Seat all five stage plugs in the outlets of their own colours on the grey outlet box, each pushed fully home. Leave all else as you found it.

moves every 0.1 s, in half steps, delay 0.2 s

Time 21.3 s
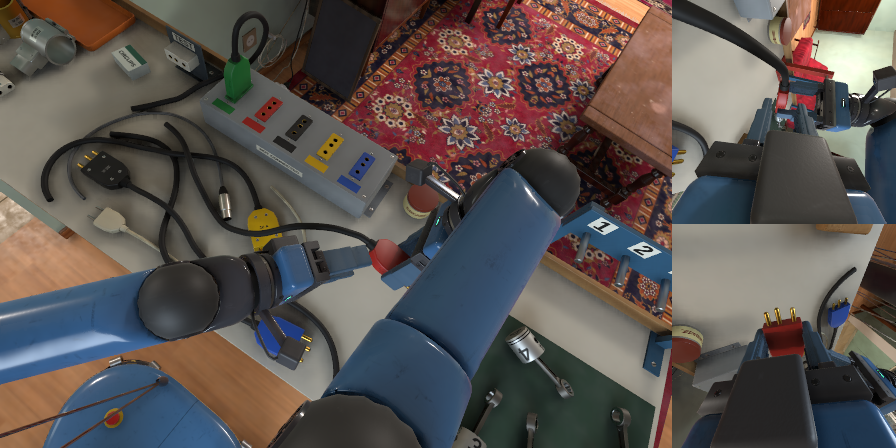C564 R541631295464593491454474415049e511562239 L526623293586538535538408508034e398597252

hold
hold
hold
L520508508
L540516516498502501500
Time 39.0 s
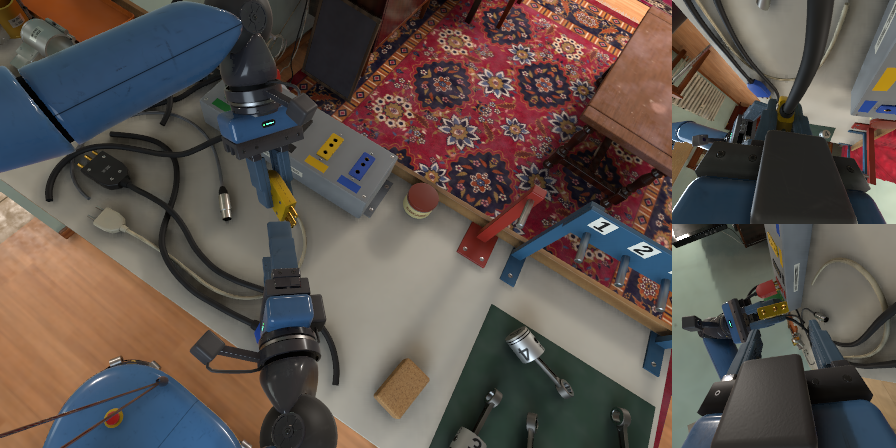C564 R497621298480526595492596472068e460600179 L496623316520583448584513553022e426569293

R514502493491464494500 L508490519532520497500
R517500493489466495500 L508490519533520499500
R518500495489466495500 L508490519533520499500
R515502497492472496500 L509492520532520497500
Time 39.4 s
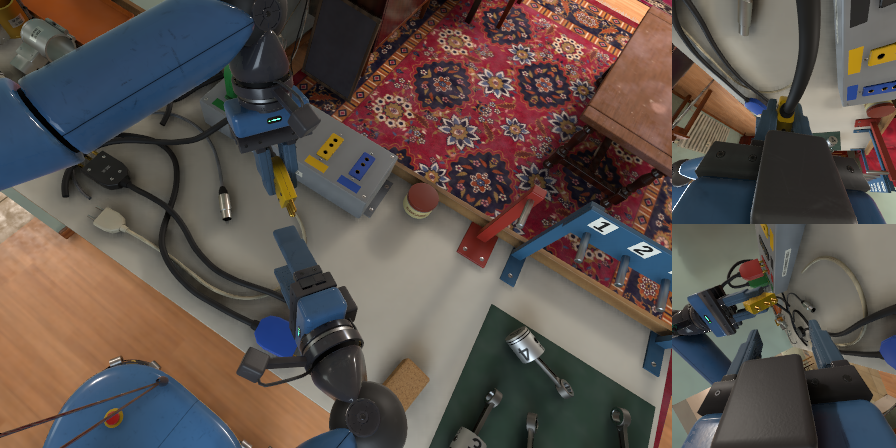C564 R500621296457533584504594465068e469600189 L497621321515593467591500541022e427571289

L510494522532520497500
L512494524532520497500
R499498498 L510492522532520497500
L510492522532520497500
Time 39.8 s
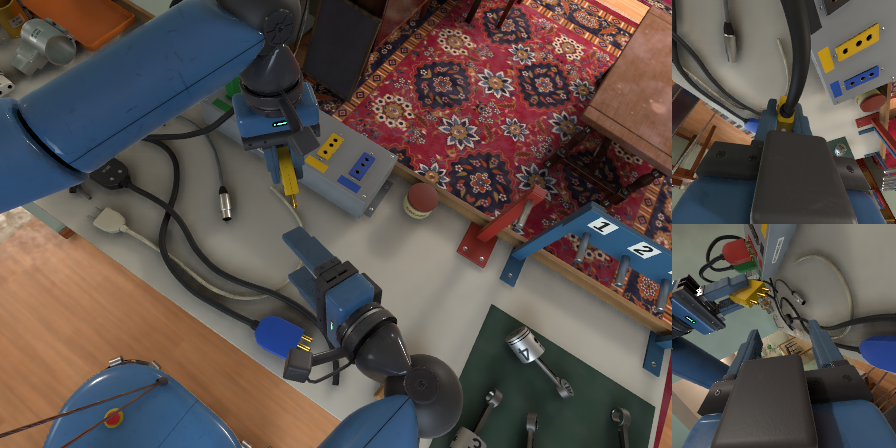C564 R503621295444538573513592462068e478598197 L499620325513598488596490525022e428573285

L513494523532520497500
L516496523533520499500
L516496523535520498500
L516496523534520496500
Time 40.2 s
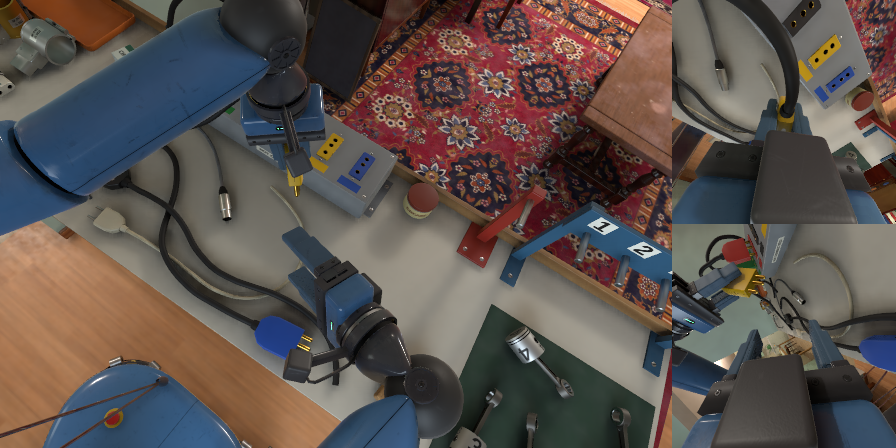C564 R503621295444539573514592462068e478598197 L501619330514599507598485509022e428575281

L516496523532520497500
L517496525532522497500
L518496526532522497500
L517496525532520497500
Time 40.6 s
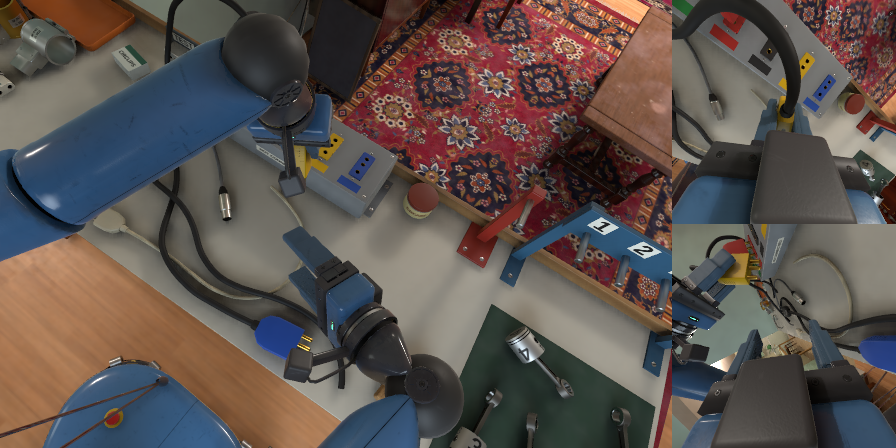C564 R503621295444539573513592462068e478598197 L505618335519594529598484490022e427578277

L520496525534520496500
L521498527534520496500
L521500527532520497500
L522500528532520497500
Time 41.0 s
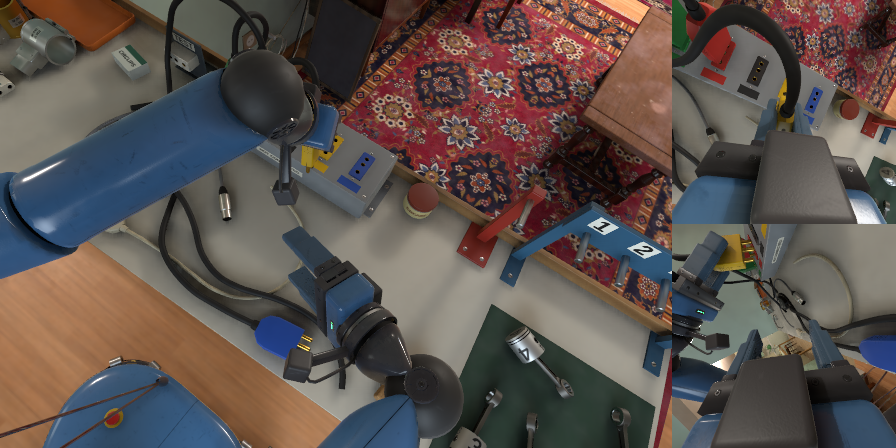C564 R503621295444539573513592462068e478598197 L509618341526584547595487471022e425581274

L523502530534520496500
L524504532529518497500
L527510535520512498500
L522508528512506499500
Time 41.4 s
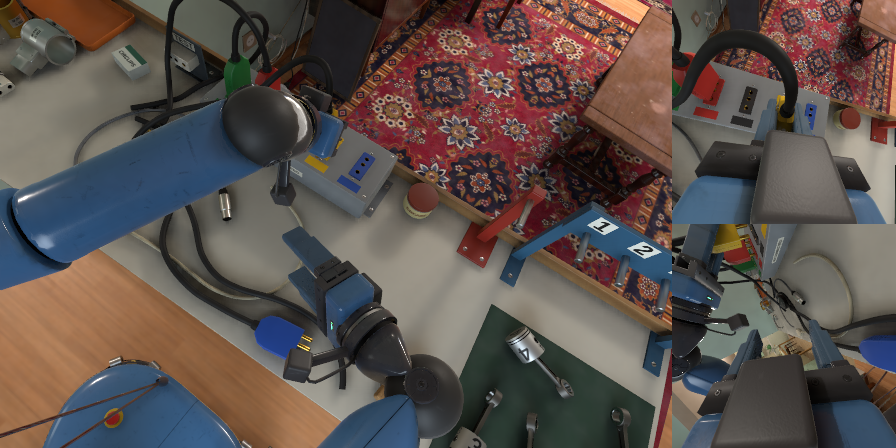C564 R503621295444539573513592462068e478598197 L514618348537568563588495453022e423582272

R500500500 L509504513
hold
L499498498500502500500
hold
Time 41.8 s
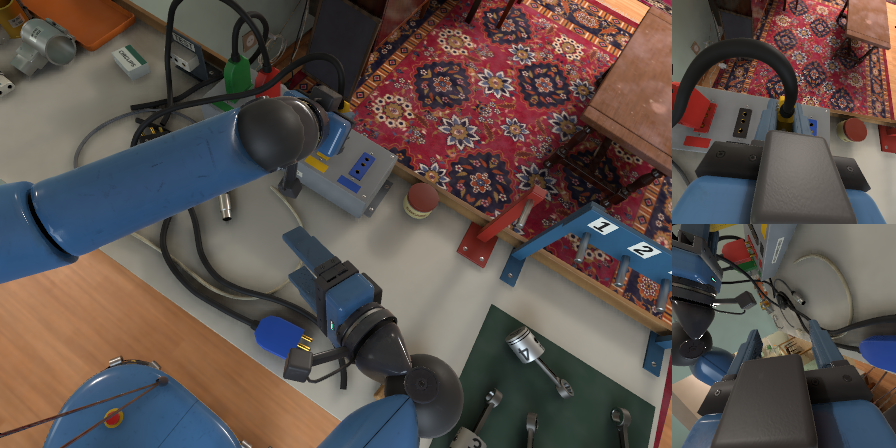C564 R503621295444539573513591462068e478598197 L519620354542561568585500448022e425580274

hold
L499508498
L499518498501500502500
L499520498
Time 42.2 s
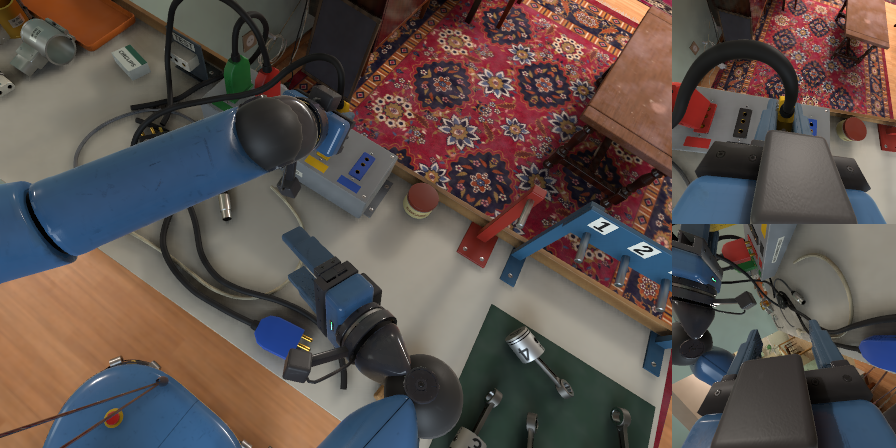C564 R503621295444539573513592462068e478598197 L519620354542561567585500447022e425580274

L500514500
L500514500
L500516500
L500520500
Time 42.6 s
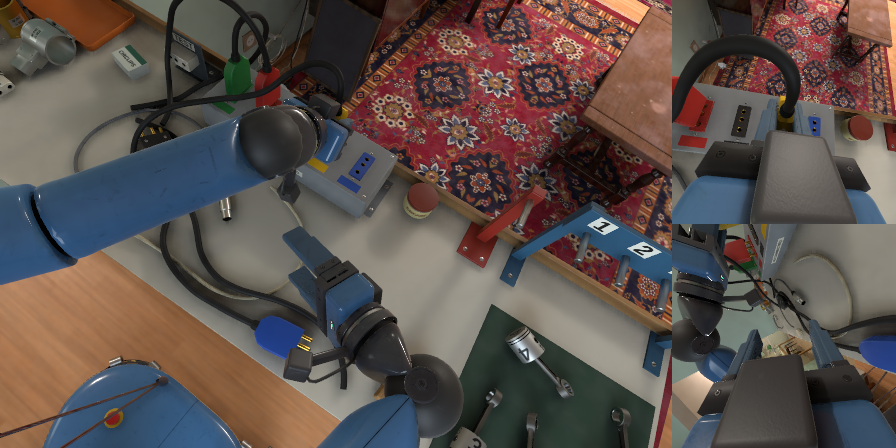C564 R503621295444539573513592462068e478598197 L519624354542561567585500447022e425580274

L500524500498500501500
L501530502497500502500
L501534502495500503500
L499538503
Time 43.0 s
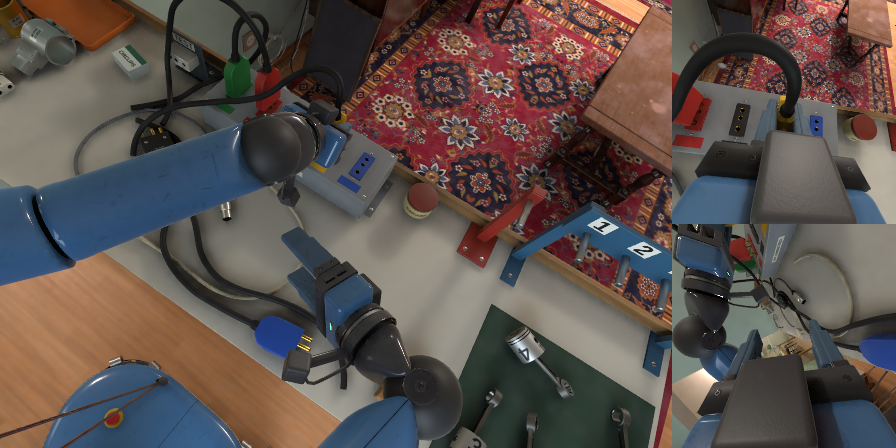C564 R503621295444539573514592462068e478598197 L518627354542560568585500447022e426579275

L499546503495500503500
L499552503493500505500
L499554503
L501548504
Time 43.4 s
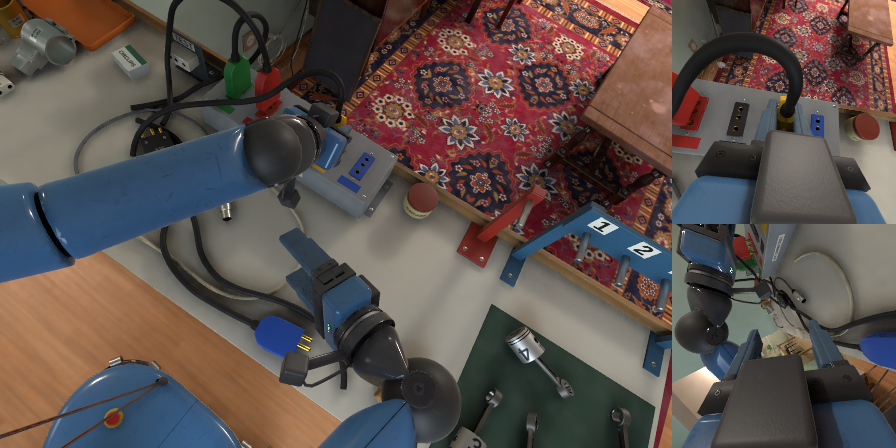C564 R502621294444539573514592462068e478598197 L519628354542561567585500447022e427578276

hold
hold
L499526503
L498516501498500501500
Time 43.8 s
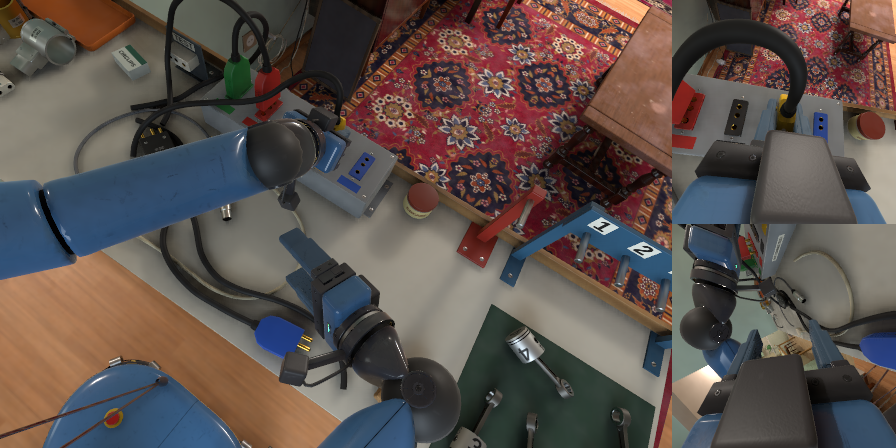C564 R502621294444539573514592462068e478598197 L519631354541562567585500447022e428577276

L499504498500500500500
L499492498502500499500
L499490498
hold
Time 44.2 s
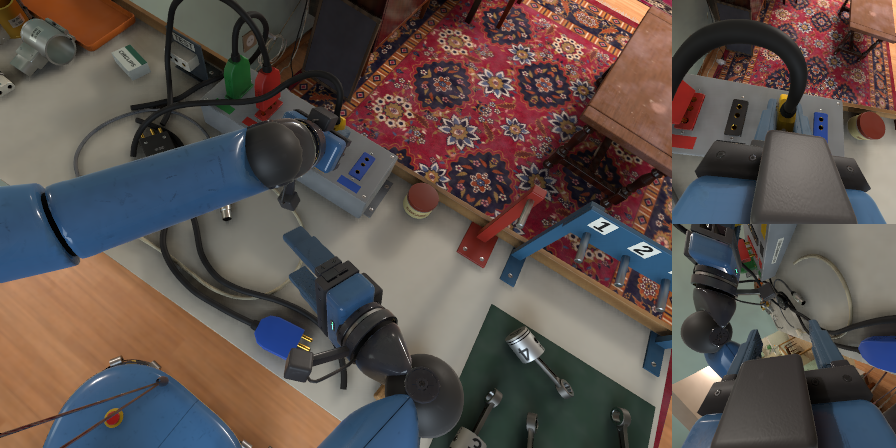C564 R503622295444539573513591462068e478598197 L519631354542562567585500447022e426579275

R498498497
hold
L499498498500500500500
hold
hold
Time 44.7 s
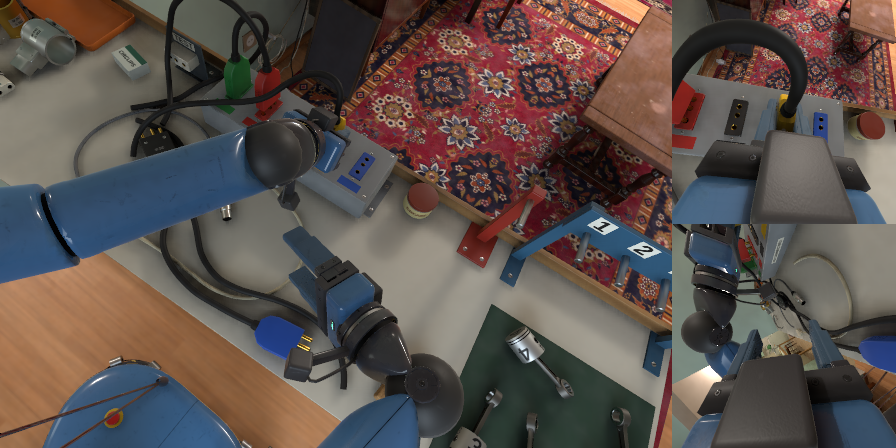C564 R503621295444539573513591462068e478598197 L519631354542562567585500447022e426579275

hold
L500498500
hold
hold
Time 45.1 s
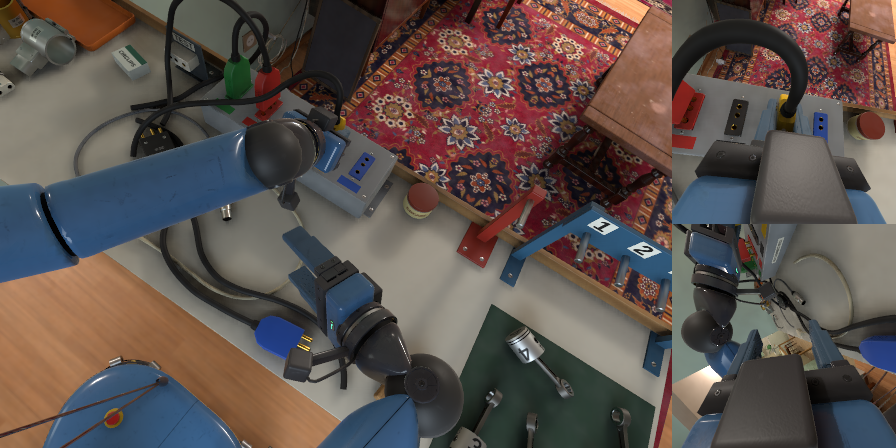C564 R503621295444539573513592462068e478598197 L519631354542562566585500447022e426579275

hold
L500498500500500500514
hold
hold
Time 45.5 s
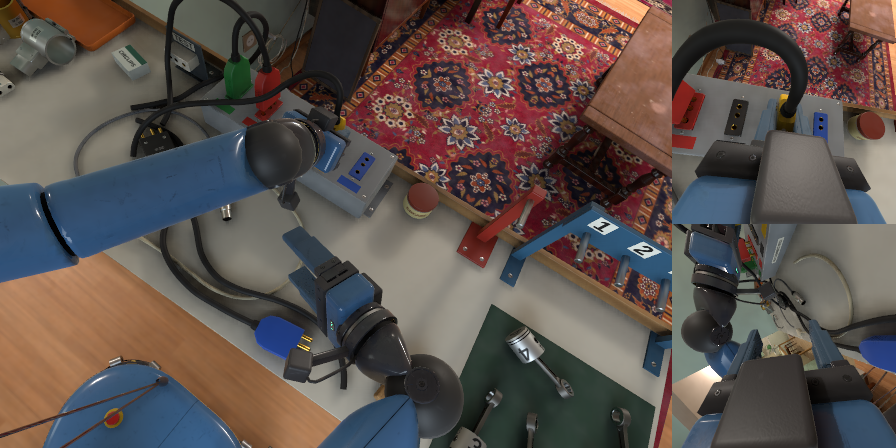C564 R503621295444539573513592462068e478598197 L519631354542562566585500447022e426579275

hold
hold
L492490488502500499500
L481470472
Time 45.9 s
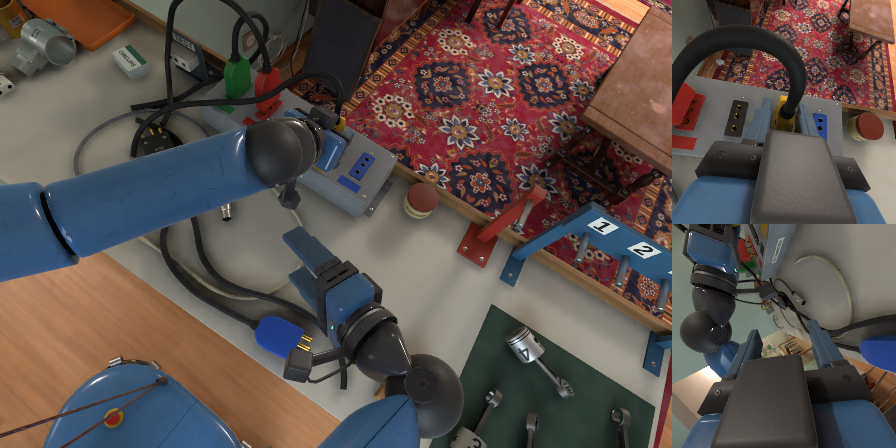C564 R503621295444539573513592462068e478598197 L519630354542562567585500447036e427578276

L472456459
L464450455501500502500
L454450469
L444452497
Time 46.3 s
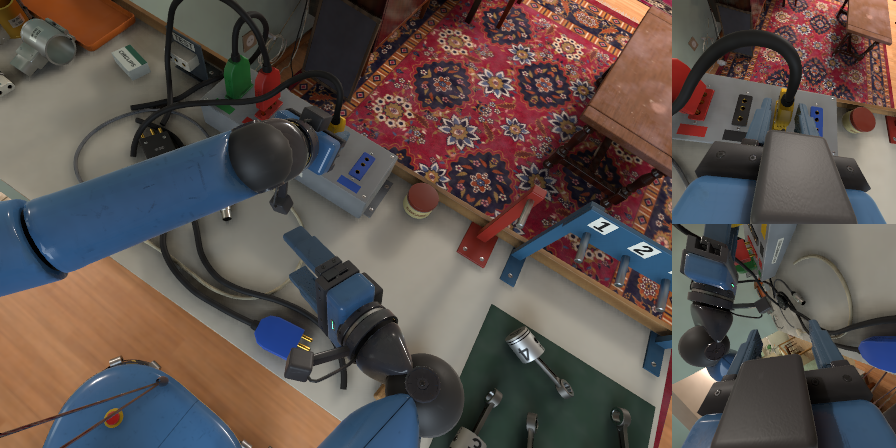C564 R503621295444539573513592462068e478598197 L515625349542561567585500447036e421584271

L440456522
L439460535
R498500501 L441462541
L443464547
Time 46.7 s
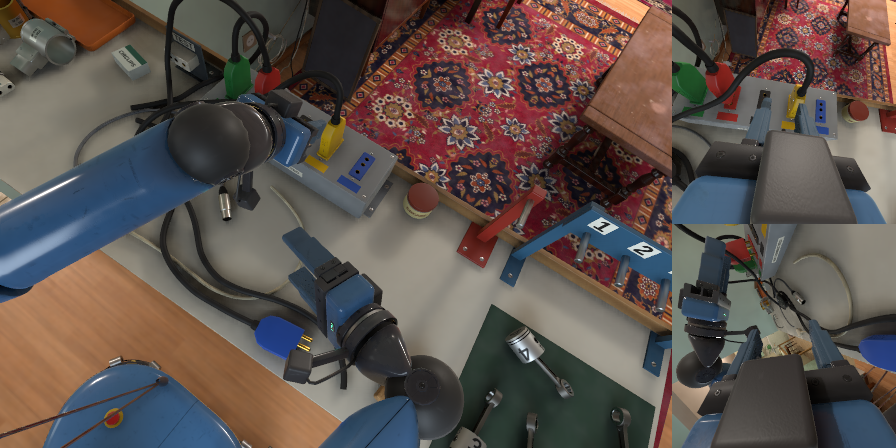C564 R503621295444539573513592462068e478598197 L505615346542561567585501447036e411590267

L446472552
L451480559
L472496561
L500518556
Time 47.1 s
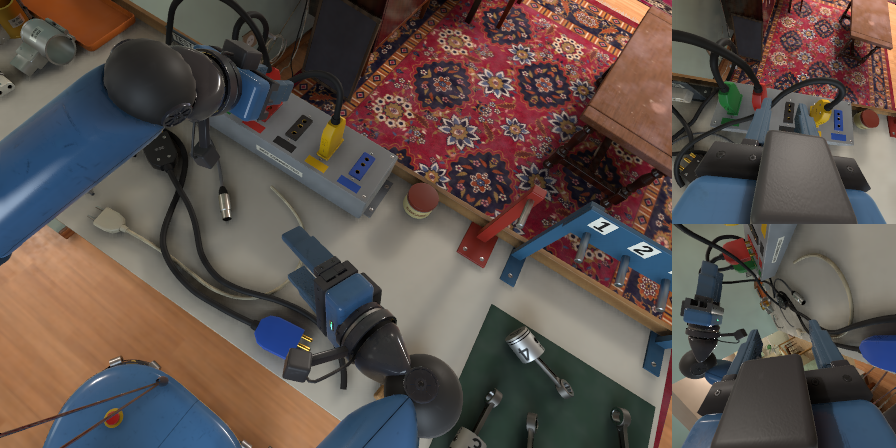C564 R503621295444539573513592462068e478598197 L491607357542561567585501447036e406591270

L515530546
L518528534
L513518518
hold
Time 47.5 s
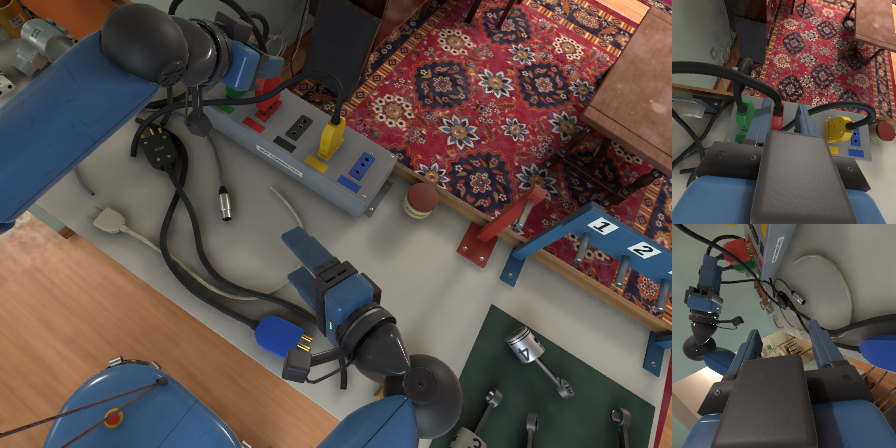C564 R503621295444539573513591462068e478598197 L489609369542561567585501447036e408589276

hold
L499498498500500500464
hold
hold
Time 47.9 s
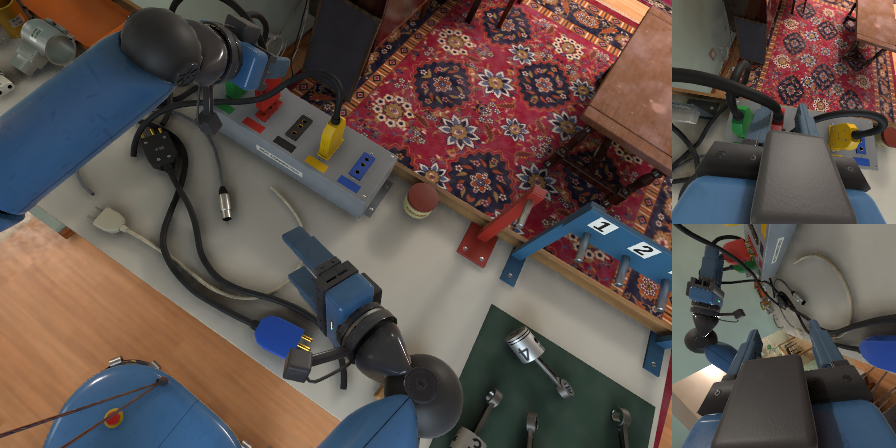C564 R503621295444539573513592462068e478598197 L490612371542561567585501447036e409588277

hold
hold
hold
hold
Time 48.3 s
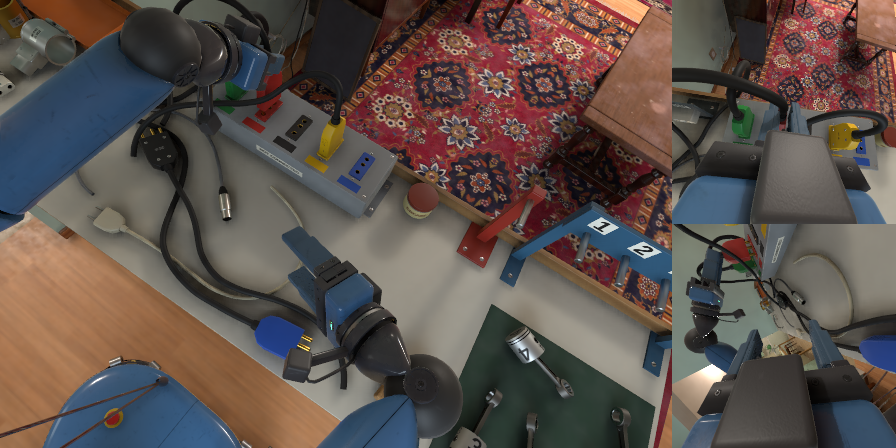C564 R503621295444539573513592462068e478598197 L491612372541561567585501447013e409588277

hold
L502504499499500498500
L502510499
L500516500
L500522500
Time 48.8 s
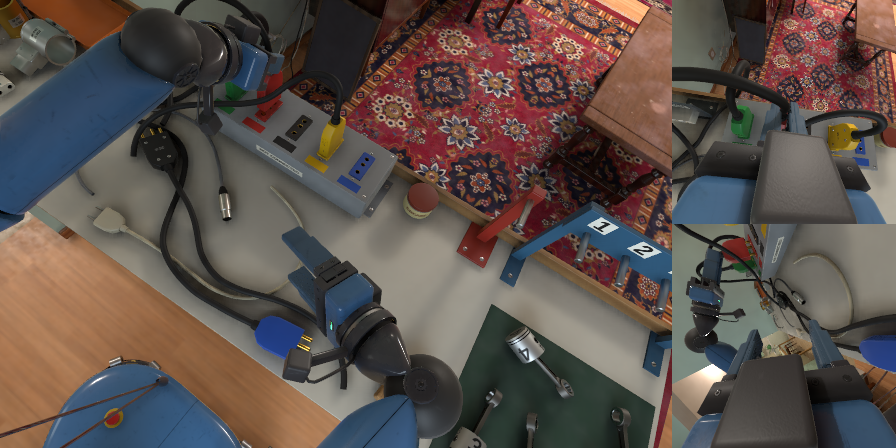C564 R503621295444539573513592462068e478598197 L491612372542561567585500447013e409588277

L500528500
L500536500495500503500
L501542502
L499550503492500506500
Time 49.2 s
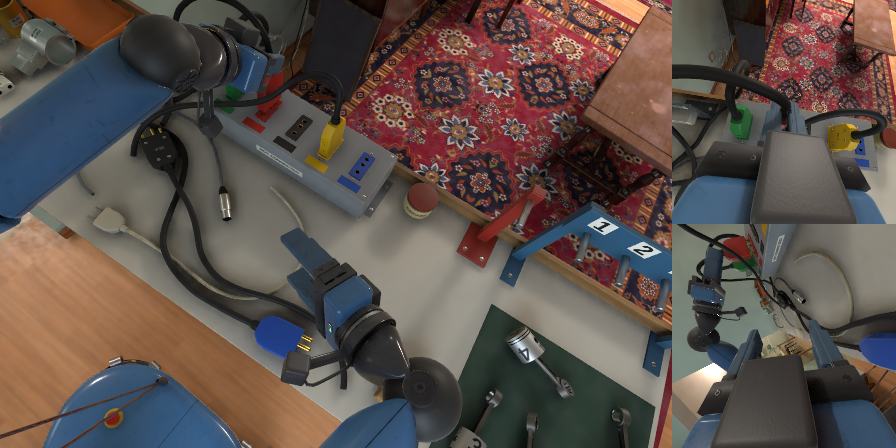C564 R503621294444538573514592462068e478598197 L491612371543559568585500447013e409588277

L498556504
L499558506
L499560506490498507500
L500566507
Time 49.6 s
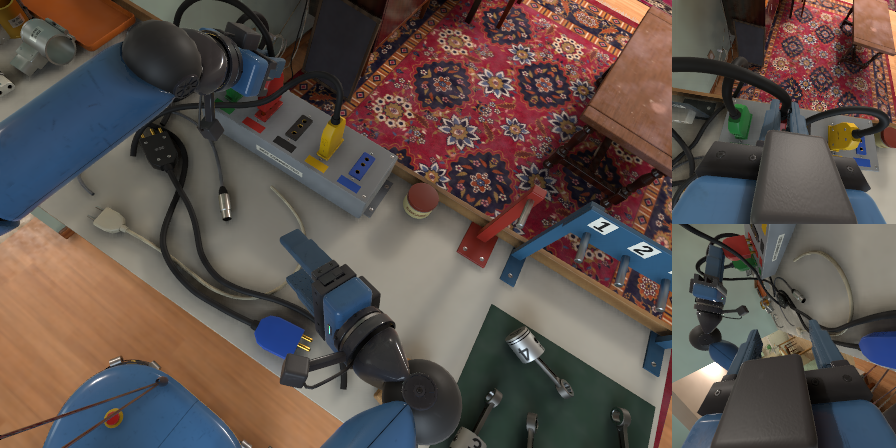C564 R502621294444538573514592462068e478598197 L491613371543559568585500447014e409588277

hold
L500566507487500506500
hold
hold
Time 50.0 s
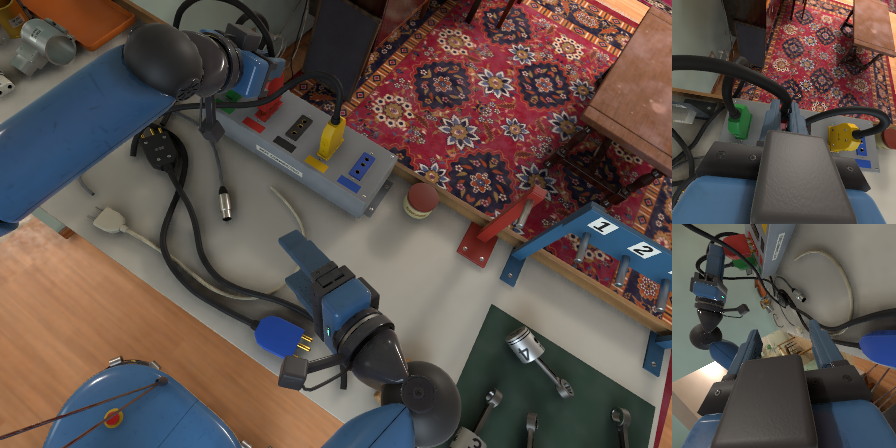C564 R502620293444538573514592463068e478598197 L491613371543558569585500447014e409587277

hold
L499550506490500507500
L499534506
L499516506492500506500
L498502504495500503516
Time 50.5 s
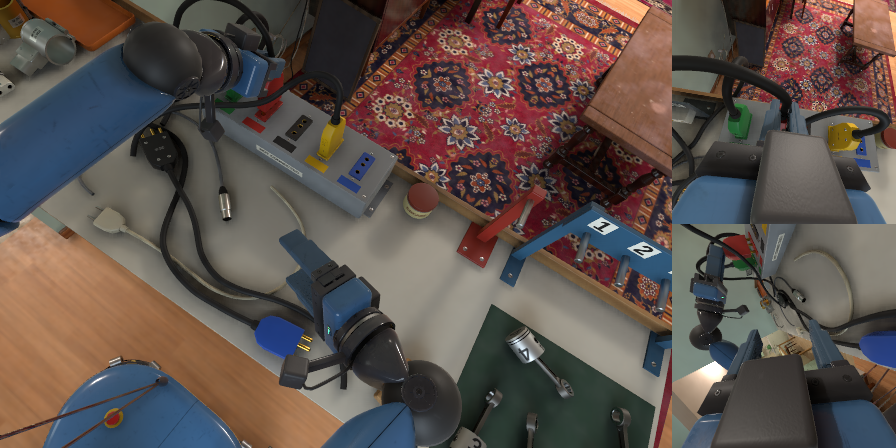C564 R502621294444538573514592462068e478598197 L491613371543559568585500447014e409588277

L499498503
L499498503
hold
R500500500
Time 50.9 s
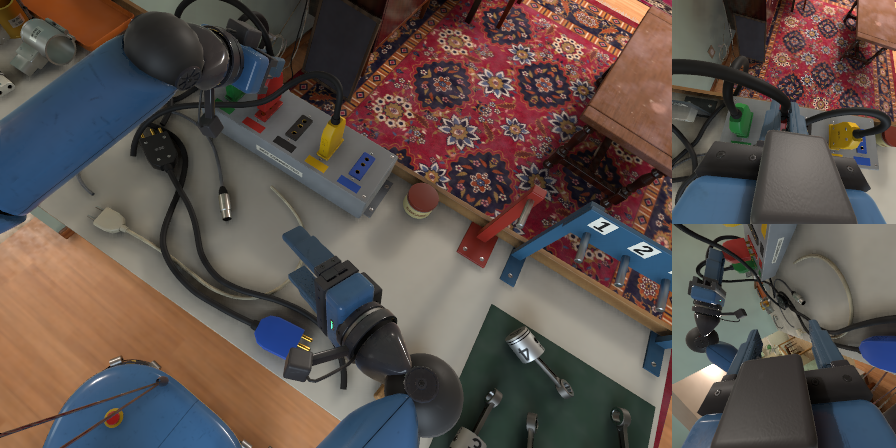C564 R503621295444539573513592462068e478598197 L491613371541562567585500447016e409588277

hold
L500502500
L500512500
L500524500
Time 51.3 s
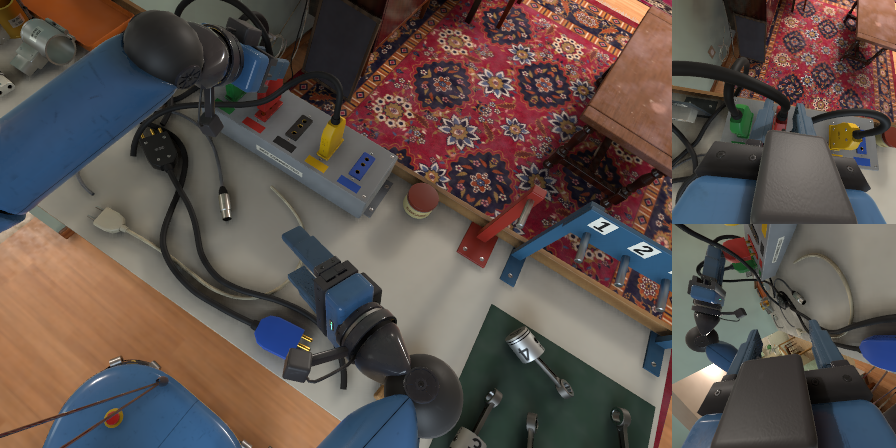C564 R503621295444539573513592462068e478598197 L491613371541562567585500447030e409588278

L501528502
L501528502
L501528502
L500528500
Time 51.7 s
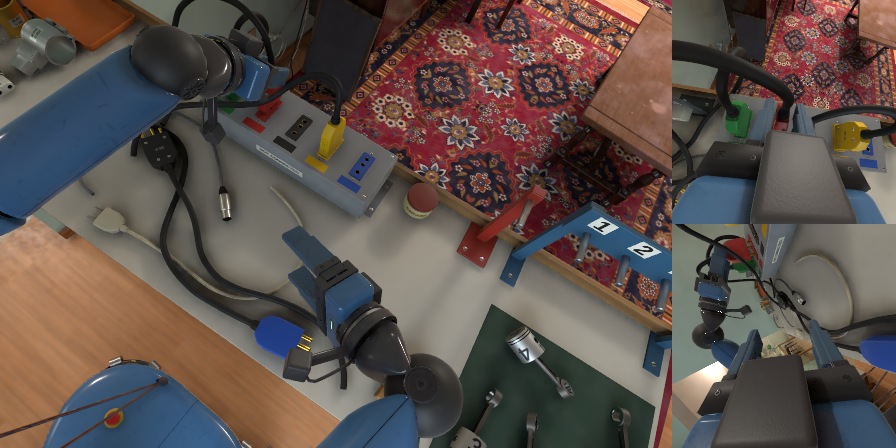C564 R503621295444539573513592462068e478598197 L491618372541562567585500447030e409588277

hold
L500504500
R499500498
L499500498502500499478
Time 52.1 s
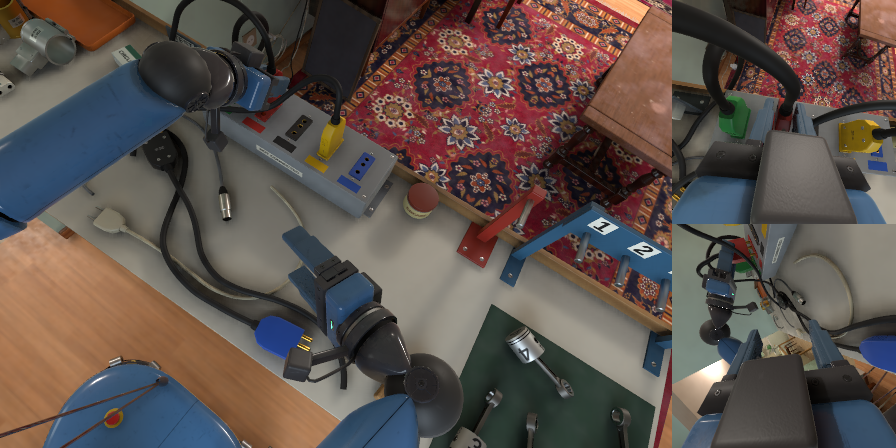C564 R503621295444539573513592462068e478598197 L491623372541562567585500447030e409588277

hold
hold
hold
hold
hold
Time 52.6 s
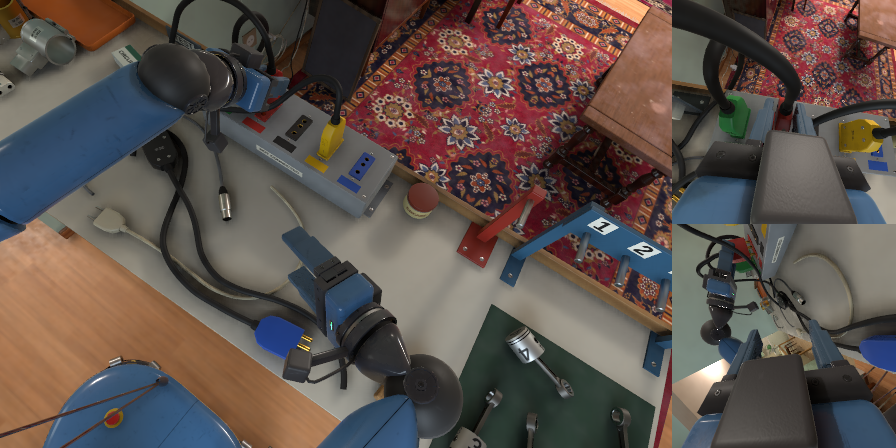C564 R503621295444539573513592462068e478598197 L491623372542561567585500447028e409588277

L500496500
L500490500
L500482500
L500476500
